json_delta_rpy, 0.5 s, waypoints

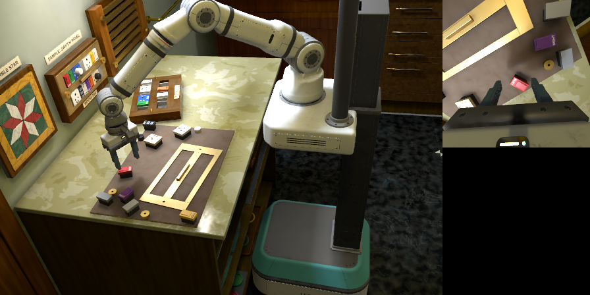R 581 394 87, 0 -1 -100, 50 87 -1, 62. Base. Camera -88 1347 940, 27 -75 -60, -96 -26 -9

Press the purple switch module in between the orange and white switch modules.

{"arm": {"position": {"x": -30.8, "y": 95.3, "z": -13.3}, "rotation": {"roll": 0.4, "pitch": -0.3, "yaw": 9.7}}, "base": {"forward": 0.1, "left": 0.0, "turn_left": 0.0}}
